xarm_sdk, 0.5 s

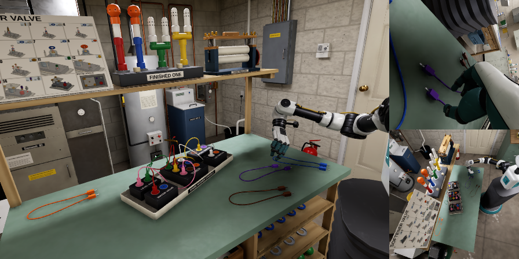R 395 -382 62, 34 25 -91, -59 81 0, 16, tips 15 25 125, 15 68 125, 6 44 74, -10 41 66, -21 39 60. Base. Camera 266 636 547, 46 -83 -32, -88 -47 -6
arm.set_servo_cartesian([395.0, -381.9, 61.6, -179.8, 25.0, -143.9])
arm.set_gripper_position(145)
arm.move_thumb(14.5, 24.7, 124.7)
arm.move_index(15.1, 68.4, 125.2)
arm.move_middle(6.2, 43.8, 73.8)
arm.move_ring(-10.0, 40.7, 65.7)
arm.move_little(-21.1, 38.9, 59.6)
base.move(0.0, 0.0, 0.0)

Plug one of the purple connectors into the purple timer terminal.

arm.set_servo_cartesian([391.9, -382.5, 44.0, -180.0, 25.0, -144.4])
arm.set_gripper_position(146)
arm.move_thumb(15.1, 24.3, 124.2)
arm.move_index(14.8, 68.0, 125.1)
arm.move_middle(6.1, 44.0, 74.0)
arm.move_little(-20.8, 39.0, 59.7)
